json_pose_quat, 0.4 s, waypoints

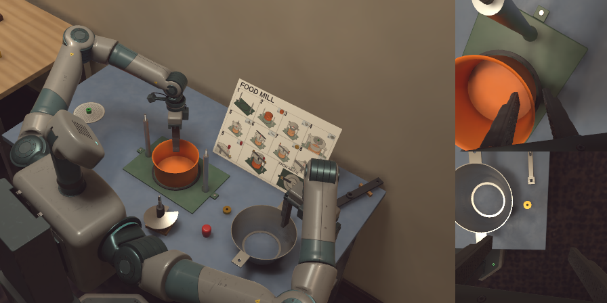R 446 -467 294, 0 0 -100, 0 -100 0, 128. L 568 191 74, -9 -8 -99, 70 70 -12, 40. Base. Camera -331 -862 1498, 51 46 -73, 70 -72 4
{"right": {"position": [0.446, -0.467, 0.294], "rotation": [0.001, -1.000, -0.002, 0.001], "gripper": 0.128}, "left": {"position": [0.568, 0.191, 0.074], "rotation": [0.024, -0.381, -0.923, 0.055], "gripper": 0.040}, "base": [0.000, 0.000, 0.000]}

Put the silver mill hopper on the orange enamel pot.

{"right": {"position": [0.489, -0.401, 0.258], "rotation": [0.040, -0.977, -0.211, 0.014]}, "left": {"position": [0.573, 0.202, 0.126], "rotation": [0.025, -0.421, -0.905, 0.049]}}
